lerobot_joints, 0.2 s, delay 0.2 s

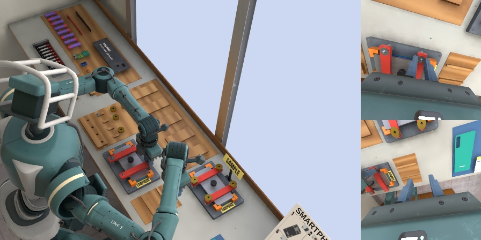R joints 123 73 -103 121 -72 101 -130, 353 -311 173, 0 -1 -100, -1 -100 1, 40. L joints 85 0 -86 89 85 -94 89, 383 -91 45, 0 0 -100, 0 -100 0, 18. Torso joints 360. Base. Camera -154 -991 1545, 39 51 -77, 84 -55 5
{"right_j1.pos": 122.8, "right_j2.pos": 72.6, "right_j3.pos": -102.7, "right_j4.pos": 121.0, "right_j5.pos": -72.3, "right_j6.pos": 101.1, "right_j7.pos": -130.3, "right_grip.pos": 37, "left_j1.pos": 85.2, "left_j2.pos": -0.1, "left_j3.pos": -86.4, "left_j4.pos": 89.4, "left_j5.pos": 85.2, "left_j6.pos": -93.5, "left_j7.pos": 89.0, "left_grip.pos": 16, "t1.pos": 360.1, "forward.pos": 0.0, "left.pos": 0.0, "turn_left.pos": 0.0}

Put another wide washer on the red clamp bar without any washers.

{"right_j1.pos": 122.8, "right_j2.pos": 72.6, "right_j3.pos": -102.7, "right_j4.pos": 121.0, "right_j5.pos": -72.3, "right_j6.pos": 101.1, "right_j7.pos": -130.3, "right_grip.pos": 37, "left_j1.pos": 84.9, "left_j2.pos": -0.1, "left_j3.pos": -86.7, "left_j4.pos": 89.4, "left_j5.pos": 84.8, "left_j6.pos": -93.2, "left_j7.pos": 88.9, "left_grip.pos": 25, "t1.pos": 360.1, "forward.pos": 0.0, "left.pos": 0.0, "turn_left.pos": 0.0}
